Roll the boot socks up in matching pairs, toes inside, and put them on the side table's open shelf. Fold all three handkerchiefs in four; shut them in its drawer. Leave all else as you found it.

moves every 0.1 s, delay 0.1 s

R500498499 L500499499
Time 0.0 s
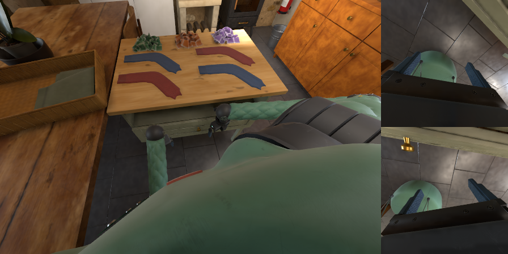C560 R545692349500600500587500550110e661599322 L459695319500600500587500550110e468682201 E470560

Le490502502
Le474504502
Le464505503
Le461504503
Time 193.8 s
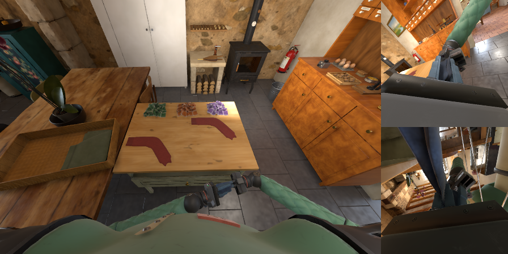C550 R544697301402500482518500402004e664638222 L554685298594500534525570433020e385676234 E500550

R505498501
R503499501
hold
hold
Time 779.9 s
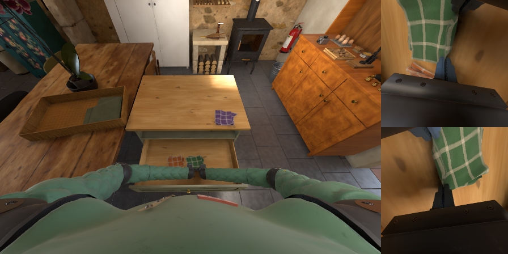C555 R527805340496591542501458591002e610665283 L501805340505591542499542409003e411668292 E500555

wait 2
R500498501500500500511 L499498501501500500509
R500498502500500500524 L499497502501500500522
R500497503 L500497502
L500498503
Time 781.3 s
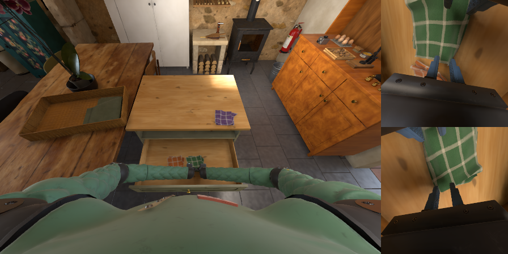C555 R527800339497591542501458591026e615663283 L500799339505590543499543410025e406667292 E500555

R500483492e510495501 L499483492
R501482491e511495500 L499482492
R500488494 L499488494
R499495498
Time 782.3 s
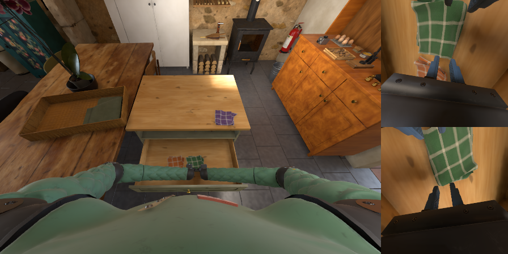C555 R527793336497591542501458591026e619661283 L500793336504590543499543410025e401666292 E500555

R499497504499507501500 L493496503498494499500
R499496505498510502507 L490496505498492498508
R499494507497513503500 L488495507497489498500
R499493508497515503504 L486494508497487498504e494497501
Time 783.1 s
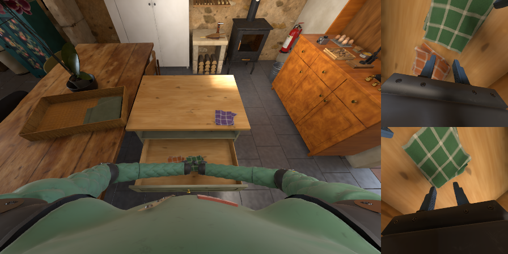C555 R527790342504593535537466586041e616664280 L490790342498594535529534411041e394664290 E500555

R498494509497517504500 L486495509497486498500
R497495510497516504504 L485496510496486498504
R496498510497516503500 L485497510496487497500
R494499511497516503504 L486499509496487497504
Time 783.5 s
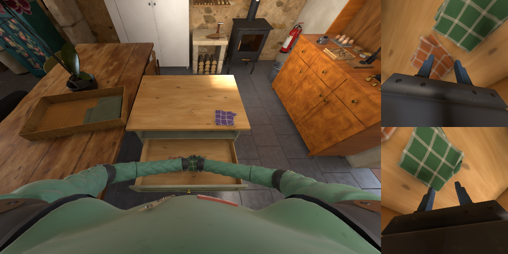C555 R526788346507595529559472576049e613665280 L484788346495596529549527417049e392664289 E500555

R493499511497516503500 L487500510496487497500
R493500512497516503504 L487500511497486498504e502499503
R491500512497516503500 L487501511497486498500
R492501512497516503504 L488501511497487497504
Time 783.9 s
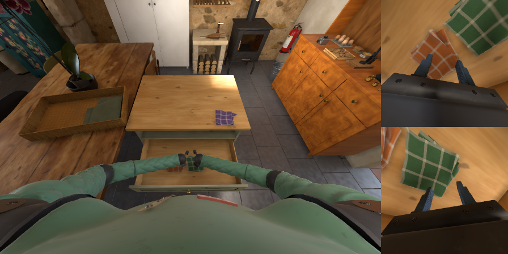C555 R523789351509597523577479561057e607668280 L478789351493597522566521428057e391663289 E500555

R491501512496516504500 L488501511496487497500
R493500512497516504504 L487500511496487498504
R492500512497516503500e480503507 L487500511497486498500
R492501512497516503504 L487501511497486497504
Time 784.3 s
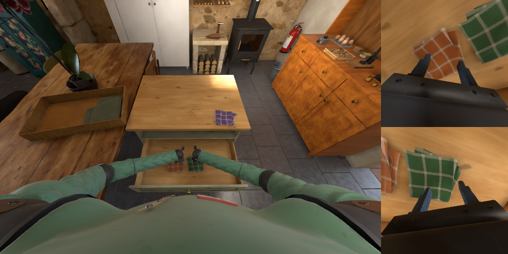C555 R520790356508598515590486541065e599670281 L473790356494599515580514441065e391663288 E500555

R491501513497516503500 L488502512496487497500
R491503512497516504500 L489503513496487497500
R491504513497516504500 L490504512497486498500
R493506513497516503503 L490506512497486498503
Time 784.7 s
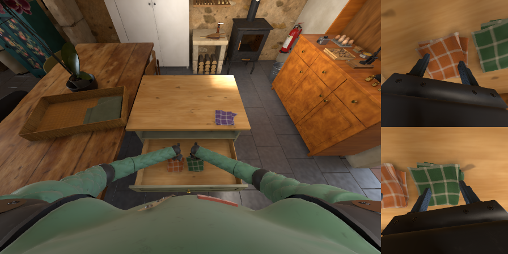C555 R516791362506599509598493518069e591672283 L468791361496600508590507458069e393664288 E500555

R492508514497516503500 L490508513496487497500
R492509514497516503500 L491509514496487497500
R492509513497514503500 L493508513497488498500
R494507510498512503500 L494507510498490499500
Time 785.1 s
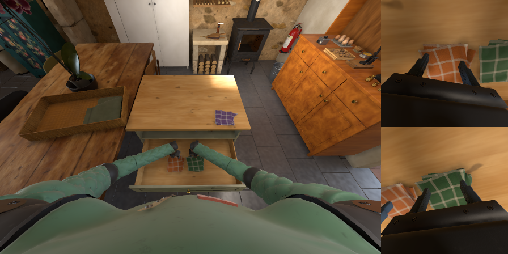C555 R512796368503600503600498495072e579673286 L464796367499600502597502477072e399665290 E500555

R497504507499509502500 L496505507499493499500e512500509
R498502504500505501500 L498502504499496499500
hold
hold
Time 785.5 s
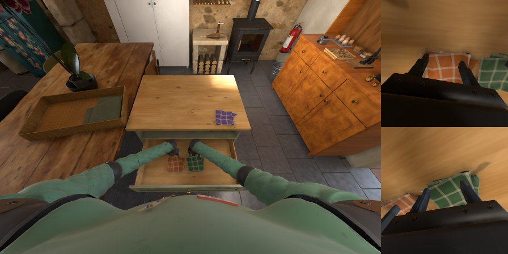C556 R511798371500600501599500483072e575672287 L462798370500600499599500486072e401665292 E500555

R500498500500500500500
hold
hold
hold
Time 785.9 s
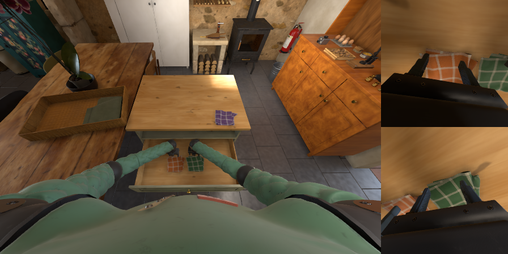C556 R511798371500600500599500483072e575672287 L462798370500600499599500486072e401665292 E500555

L501499500
R501498500 L501498500
hold
hold
hold
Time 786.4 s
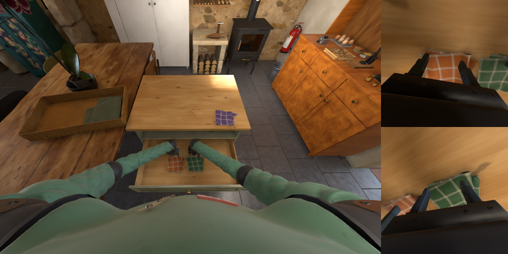C556 R511798371500600500599500483072e575672288 L463798370500600499599500486072e401665292 E500555

R501500499 L501500499
R501501499 L501501500
R500503500 L501502500
R500504500500500499500 L500504500500499499500
R501506500 L500507500
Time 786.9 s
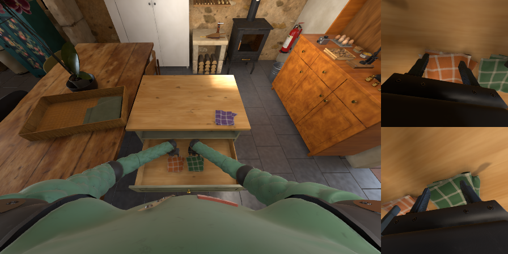C556 R511799371500600500599500483072e573672288 L463799370500600499599500486072e402665292 E500555

R501507500500500499500 L501507500501500499500
R501507500500500499500 L502506501501500499500
R500506500500500499500 L500505500500500499500
R500504500 L500503500
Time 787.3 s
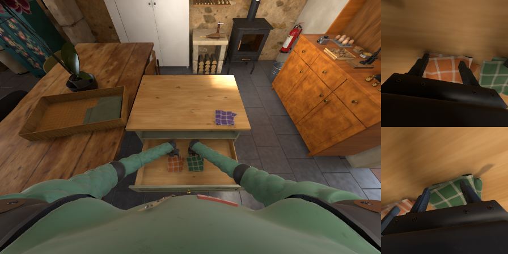C556 R511803371502600500599498483072e569672290 L463803371502600500599498487072e405666292 E500555

L500501500
R501499499 L501499500501500500500
R501499499
hold
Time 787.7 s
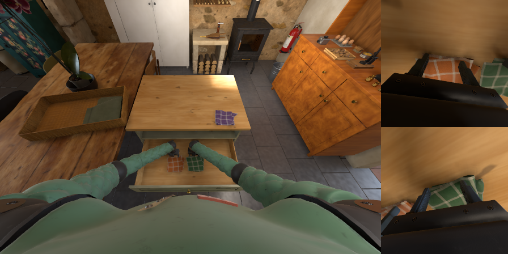C556 R511804371503600500599497483072e568672290 L463804371503600500599497486072e406666292 E500555

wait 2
L500499499
hold
R500500499 L500500499
R500501499 L501501500
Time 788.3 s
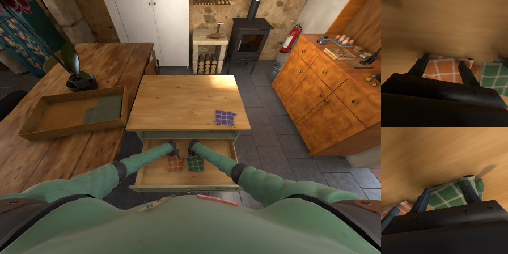C556 R511804372503600500599497483072e568672290 L463804371503600500599497486072e406667292 E500555

R501502500 L501502500
R501503500 L500502500
R500502499 L500502499
R500502499 L501502499
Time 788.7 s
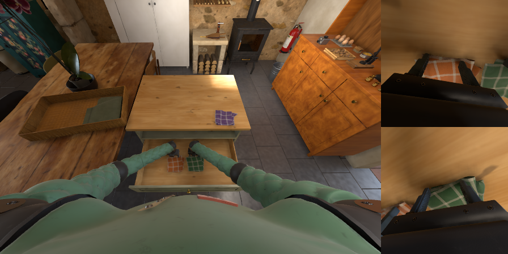C556 R511806372503600500599497483072e566672291 L463806371503600500599497486072e408667292 E500555

R501502499 L500503499
R500502500 L500503500
R500502500 L500502500
R501502500 L500502499
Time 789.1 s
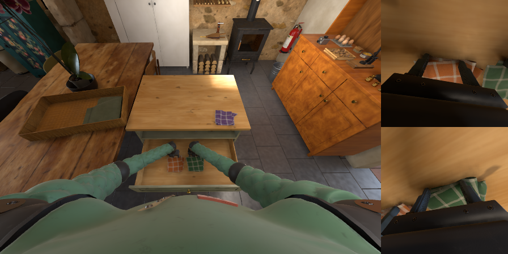C556 R511808372503600500599497483072e564671291 L463808371503600500599497486072e410667293 E500555

R501502499 L499502499
R500498499 L500498499
hold
hold
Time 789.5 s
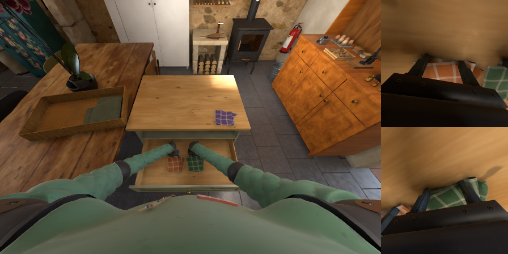C555 R511808372503600500599498483072e564671292 L462808371502600500599498486072e410667293 E500555

hold
hold
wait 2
L500500499
R500500500 L500501499
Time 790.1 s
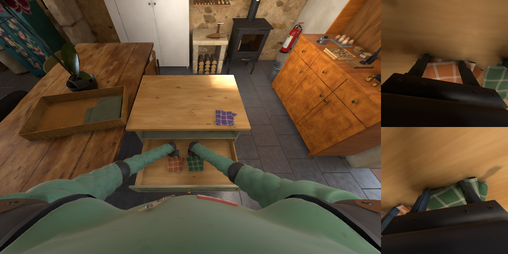C556 R511808372503600500599497483072e564671291 L463808371503600500599497486072e410667293 E500555

R501501500 L500502499
R501501499
hold
hold
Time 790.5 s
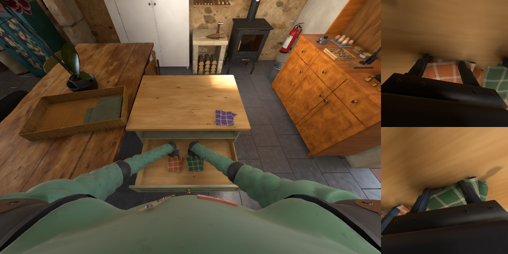C555 R511808372502600500599498483072e563671292 L462808372502600500599498486072e411667294 E500555

R501501499
R501501499500500499500 L501501499
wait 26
R501501499500500500500
L500501499
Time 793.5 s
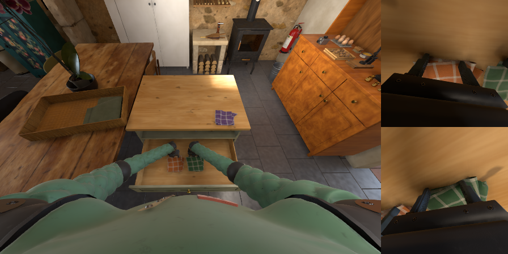C555 R511808372502600500599498483072e563671292 L463808372502600500599498486072e411667294 E500555

R501501498500501500507 L501501499500500500506
R502501498
R504500498500500500512 L502501498500500500510
R505501498 L503501498
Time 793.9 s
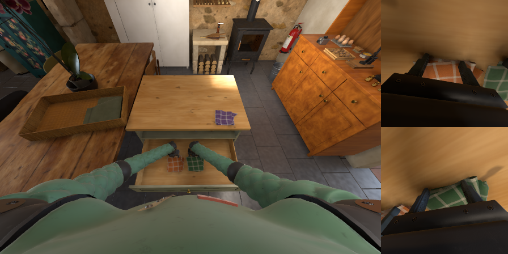C555 R511808372502600500598498483084e564671292 L463808372502600500599498487082e411667294 E500555

R505501498500500500506 L504501498500500500504
R505501498 L504501498
R504501498501500500505 L504501498501501500505
R505501498 L504501498
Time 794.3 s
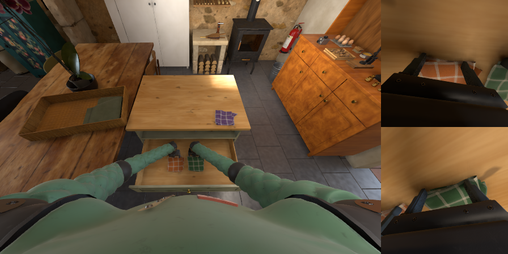C555 R512808372502600500599498483095e565672291 L464808371501600500599499487091e412668293 E500555

R505501498500500500506 L504501498500500500504
R505501498
R505501498 L503501499
hold
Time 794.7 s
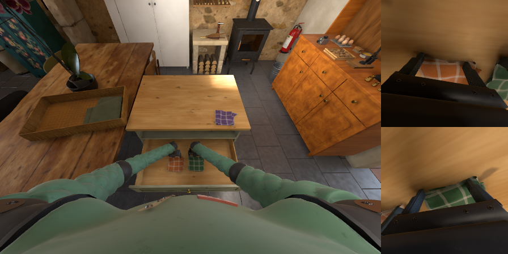C555 R513808372502600500599498483101e566672291 L465808371501600500599499486094e412668294 E500555

hold
hold
R502499498 L501499498
R502497498 L501497498
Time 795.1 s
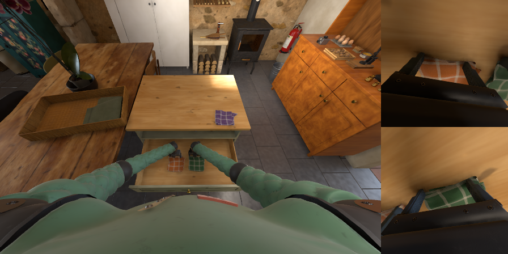C555 R514808372502600500599498483101e566672291 L465808371501600500599499486095e412668294 E500555

R501493498 L501492499
R500488498 L501488499
R500484498 L501484498
R501483498 L500483498
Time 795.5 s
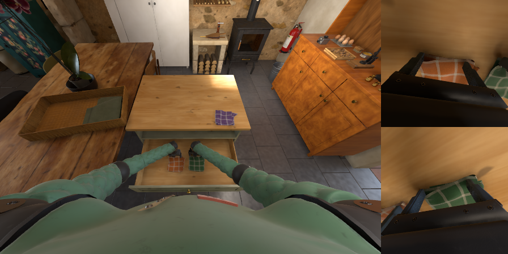C556 R514804371502600500599498483101e571672288 L465804370502600500599499486095e407667292 E500555

R500484498 L500484499
R500487498 L501486499
R501491499 L500490498
R500494499 L500494499
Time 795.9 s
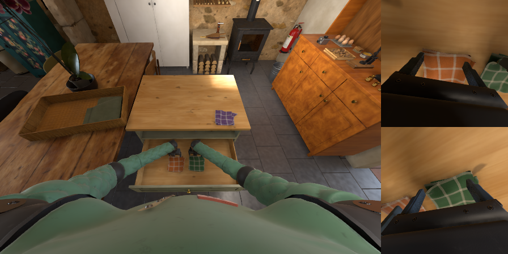C555 R514799371502600500599498483101e575673287 L465799370501600500599499486095e403666291 E500555

hold
hold
L501498499
hold
hold
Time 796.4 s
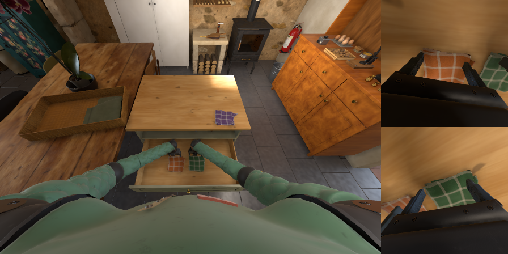C556 R514798370502600500599498483101e576673286 L465798370502600500599498486095e402666291 E500555

R502495497501499500497 L501495497501501500500
R504490493502497500492 L502490493502502500495
R507482486503495500500 L503482487503504501500
R509475481504493501492 L505475483504506501492
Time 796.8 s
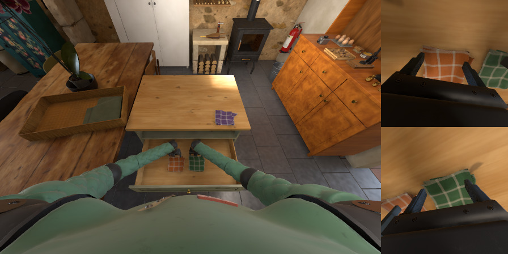C556 R515796368502600502599498486093e580673284 L466796368501600502599499484090e400666289 E500555

R513468479505490501500e543497484 L509468481505508501500e475493493
R516463479504488500496e547493487 L512463481505510501496
R519460483503487500500e546490490 L516460485504511501500
R519461486502486500496e542488494 L519460487502512502496
